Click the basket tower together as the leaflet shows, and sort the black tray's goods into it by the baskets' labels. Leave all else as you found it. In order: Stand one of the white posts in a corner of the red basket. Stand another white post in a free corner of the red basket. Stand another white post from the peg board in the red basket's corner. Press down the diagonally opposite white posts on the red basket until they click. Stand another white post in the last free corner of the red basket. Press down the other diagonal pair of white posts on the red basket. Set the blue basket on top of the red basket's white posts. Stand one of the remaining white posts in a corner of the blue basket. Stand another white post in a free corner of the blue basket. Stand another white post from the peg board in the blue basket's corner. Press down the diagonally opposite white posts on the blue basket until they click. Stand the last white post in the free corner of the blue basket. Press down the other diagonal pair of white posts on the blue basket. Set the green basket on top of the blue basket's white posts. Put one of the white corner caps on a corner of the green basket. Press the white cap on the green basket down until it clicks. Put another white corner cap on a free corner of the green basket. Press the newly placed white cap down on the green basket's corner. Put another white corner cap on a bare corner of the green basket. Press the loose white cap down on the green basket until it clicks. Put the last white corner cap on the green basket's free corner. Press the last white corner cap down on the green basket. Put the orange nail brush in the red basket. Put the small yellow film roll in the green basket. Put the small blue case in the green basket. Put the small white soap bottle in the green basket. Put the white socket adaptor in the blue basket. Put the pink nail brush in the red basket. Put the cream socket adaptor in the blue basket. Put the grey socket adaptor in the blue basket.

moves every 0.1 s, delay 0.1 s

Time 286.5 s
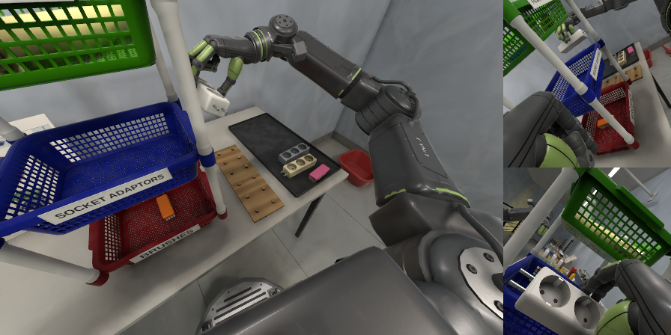C548 R467540344440571463439429464042t515516624i524574625m506574625r490543556l478542550e567548334 L380548234519595525441531425000t521456580i517452624m506456574r490460566l478461559e384562163 E478548

R457505474492500509500e470539505
R456508473492499507500e465539502
R456509473494499505500e461536499
R455510473497499500500e458524498
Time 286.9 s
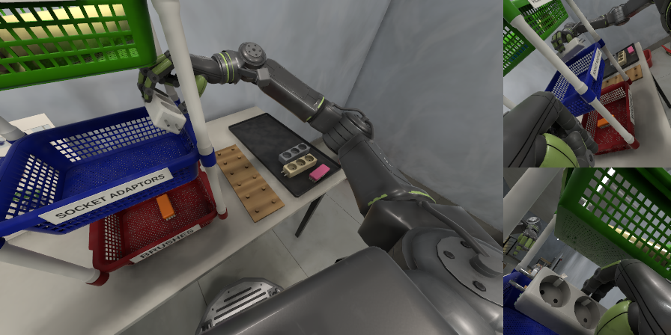C548 R448543333433559455447420472042t515516624i524574625m506574625r490543556l478542550e554564336 L380548234519595525441531425000t521456580i517452624m506456574r490460566l478461559e384562163 E478548

R455511473501499495500
R455513473506499490500
R457517473509499486500
R460524474509500487500e469477498
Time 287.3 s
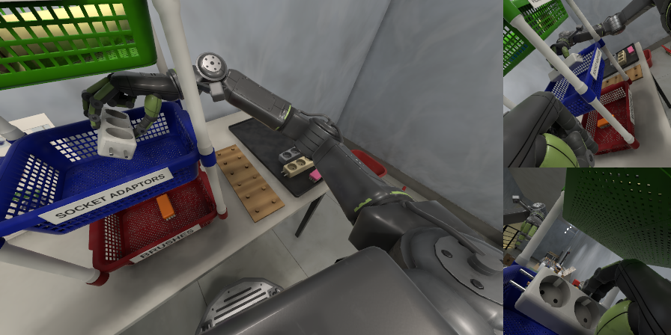C548 R427549321441568456440427468042t515516624i524574625m506574625r490543556l478542550e536567335 L380548234519595524441531425000t521456580i517452624m506456574r490460566l478461559e384561163 E478548

R465530476509501489500e474479497
R472530481511502490500e477481496
R478526485512503490500e479480496 Le500502500
R486519491512502491500e484478497
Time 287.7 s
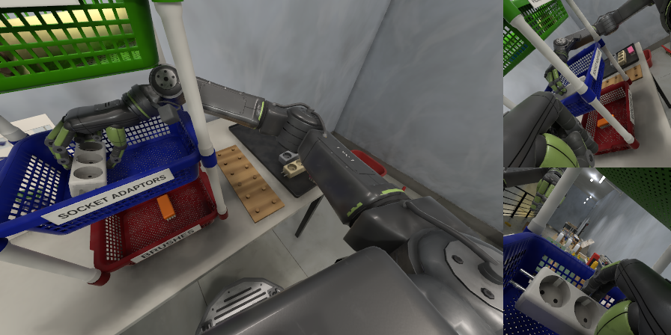C548 R413563311454583468428444459042t515516624i524574625m506574625r490543556l478542550e524560334 L381549234519595524441531425000t521456580i517452624m506456574r490460566l478461559e385562163 E478548

R494513496512501492500
R500504499508500495500
hold
hold
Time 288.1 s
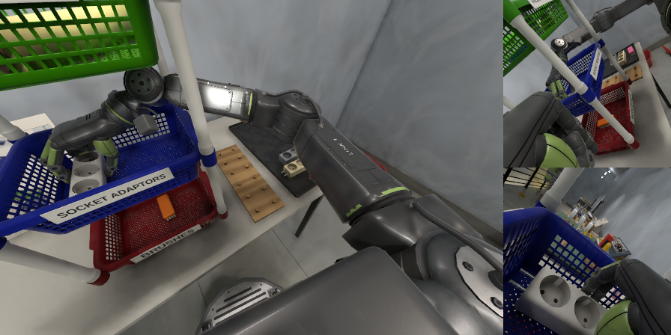C548 R410568310462590480423457453042t515516624i524574625m506574625r490543556l478542550e519551333 L381548235519595525441531425000t521456580i517452624m506456574r490460566l478461559e385562164 E478548

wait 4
R501498500
hold
hold
hold
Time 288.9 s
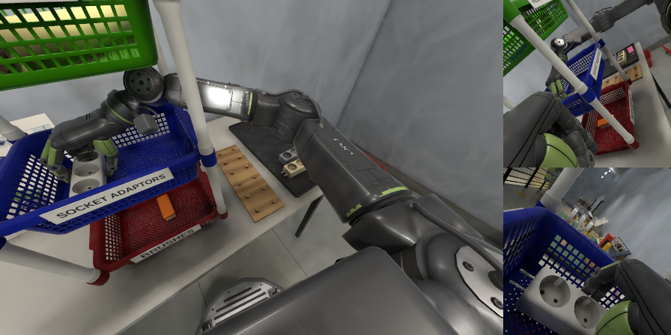C548 R410568310462590480423457453042t515516624i524574625m506574625r490543556l478542550e519551333 L381548234519595525441531425000t521456580i517452624m506456574r490460566l478461559e385562164 E478548

Rt500511499i500495500m500495499
R502498500t501500500i500499500m500499500
Rt500498500i500502500m500502500
R501498500t500496500i500504500m500504500
R501497500t500491500i500512500m500512500r500499502l500499501
R502495500499501500500t500490500i500512500m500512500r500496504l501498505
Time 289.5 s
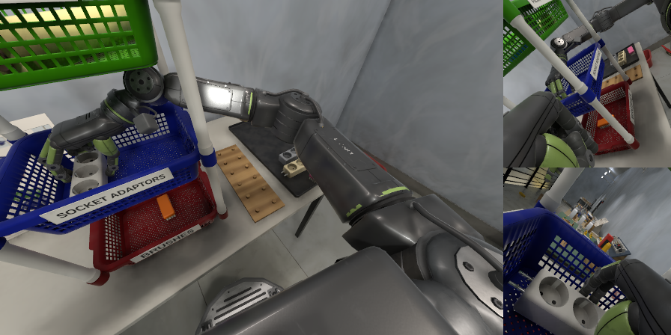C548 R410567310462590480423457453050t515512624i524577626m506577626r490543556l478542550e519551333 L381548234519595525441531425000t521456580i517452624m506456574r490460566l478461559e385562164 E478548

R507492503492503501500t500495500i500508500m500508500r500499505l500499504
R513490507484506501500r500499503l501498504
R520491511479508499500t500502500r500501504l501499504
R527490514476509497500l501499504
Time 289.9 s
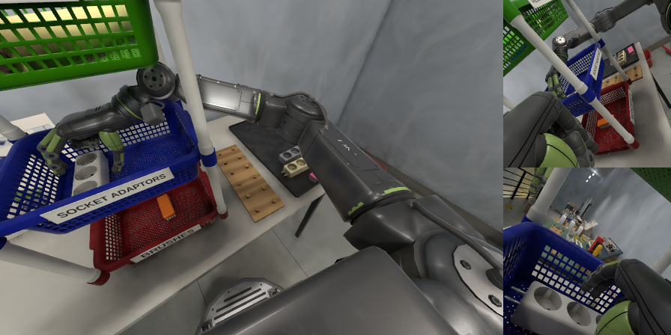C548 R414564312460586468420450466066t515506624i524587626m506587626r490541561l478539555e523553334 L381548234519595525441531425000t521456580i517452624m506456574r490460566l478461559e385562164 E478548

R534482518475509495500r500501503e535506506
R540473521476508494500r500500502e537498505 Le500501500
R546469523478506495500l500500501e537497504
R549469525481504497500r500499501e539500501
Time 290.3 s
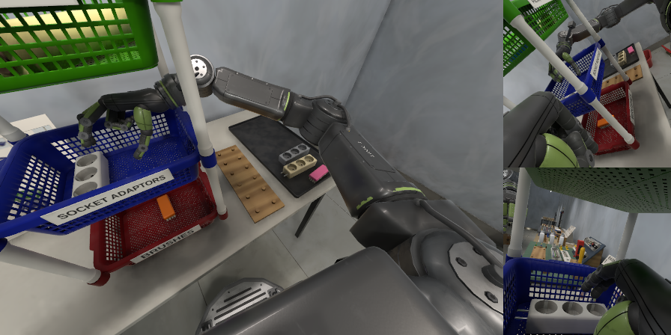C548 R429555319459572444414449496065t515507624i524587626m506587626r490541564l479539559e537555337 L381548234519595525441531425000t521456580i517452624m506456574r490460566l478461559e385561163 E478548

R551469527486503502500r500499501e537505499
R552475529494501506500e532513497
R548484529506498509500
R541490528517495511500
